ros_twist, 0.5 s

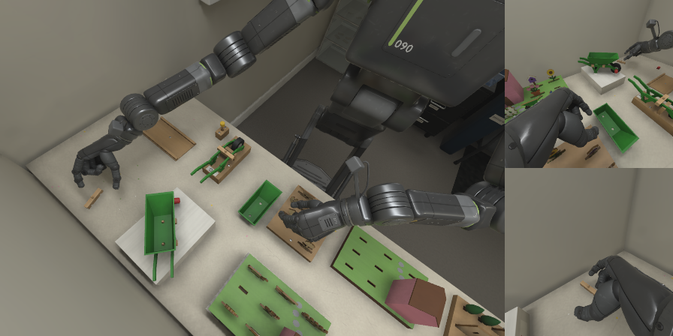R 584 -547 853, 61 31 -73, 50 -86 5, 46, tips 15 5 125, 15 88 125, 6 43 74, -10 41 66, -21 39 59. L 406 -80 910, -23 -51 -83, -91 41 0, 13, tips 15 -27 124, 16 -67 126, 6 -43 75, -10 -40 66, -21 -39 60. Base. Camera 649 -136 1457, -47 -13 -87, -48 87 13

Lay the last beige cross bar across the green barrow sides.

right_twist: {linear: {x: 0.048, y: -0.040, z: -0.034}, angular: {x: 0.04, y: 0.07, z: -0.63}}
right_gripper: {position: 0.046}
right_thumb: {thumb_x: 0.000, thumb_y: 0.000, thumb_z: 0.000}
right_index: {index_x: 0.000, index_y: 0.000, index_z: 0.000}
right_middle: {middle_x: 0.000, middle_y: 0.000, middle_z: 0.000}
right_ring: {ring_x: 0.000, ring_y: 0.000, ring_z: 0.000}
right_little: {little_x: 0.000, little_y: 0.000, little_z: 0.000}
left_twist: {linear: {x: 0.001, y: 0.000, z: 0.000}, angular: {x: 0.00, y: 0.00, z: 0.00}}
left_gripper: {position: 0.013}
left_thumb: {thumb_x: 0.000, thumb_y: 0.000, thumb_z: 0.000}
left_index: {index_x: 0.000, index_y: 0.000, index_z: 0.000}
left_middle: {middle_x: 0.000, middle_y: 0.000, middle_z: 0.000}
left_ring: {ring_x: 0.000, ring_y: 0.000, ring_z: 0.000}
left_little: {little_x: 0.000, little_y: 0.000, little_z: 0.000}
cmd_vel: {linear: {x: 0.000, y: 0.000}, angular: {z: 0.000}}
